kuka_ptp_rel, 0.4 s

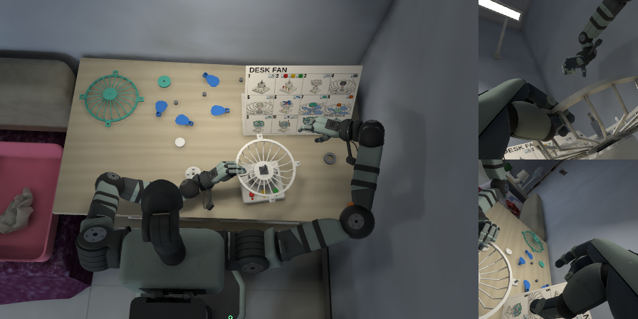R joints 162 67 30 75 64 -73 -133, 436 -392 350, 13 36 -92, 33 86 38, 35, tips 12 7 105, 13 72 105, 5 37 63, -9 33 56. L joints 55 12 67 95 -55 -6 -118, 382 -198 162, 25 -95 -20, -20 15 -97, 0, tips 13 -44 100, 19 -38 104, 4 -31 101, -8 -36 47. Torso joints 700. Base. Camera -136 -117 1580, 37 -4 -93, 1 -100 5

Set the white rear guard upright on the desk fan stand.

R: PTP_REL {A1 0.05, A2 0.03, A3 0.04, A4 0.07, A5 0.03, A6 0.06, A7 0.04}
L: PTP_REL {A1 -0.66, A2 0.24, A3 -0.65, A4 -0.98, A5 -0.51, A6 -1.37, A7 0.20}
L: SET_thumb({thumb_x 2.7, thumb_y -1.3, thumb_z -1.1})
L: SET_middle({middle_x -0.4, middle_y 2.7, middle_z -2.0})
